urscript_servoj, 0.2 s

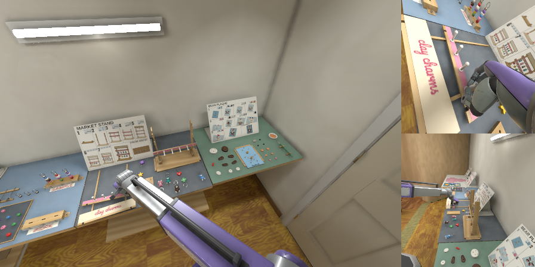R joints -54 76 207 5 -45 -8, 483 625 11, -7 -7 -99, 51 85 -10, 0, tips 18 39 103, 20 53 101, 7 33 70, -8 29 65, -17 31 57. Torso joints 689. Base. Camera 52 172 877, 74 2 -67, 2 -100 0
servoj([-0.9357, 1.3285, 0.207, 0.0907, -0.7850, -0.1361])
rq_move(255)
set_thumb([0.018, 0.039, 0.103])
set_index([0.020, 0.053, 0.101])
set_middle([0.007, 0.033, 0.070])
set_ring([-0.008, 0.029, 0.065])
set_little([-0.017, 0.031, 0.057])
set_torso([0.689])
set_base([0.000, 0.000, 0.0000])

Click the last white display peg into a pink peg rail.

servoj([-0.9349, 1.3185, 0.210, 0.0903, -0.7767, -0.1374])
set_thumb([0.019, 0.045, 0.100])
set_index([0.021, 0.048, 0.100])
set_middle([0.007, 0.033, 0.071])
set_ring([-0.008, 0.029, 0.064])
set_little([-0.016, 0.030, 0.058])
set_base([0.000, 0.000, -0.0001])
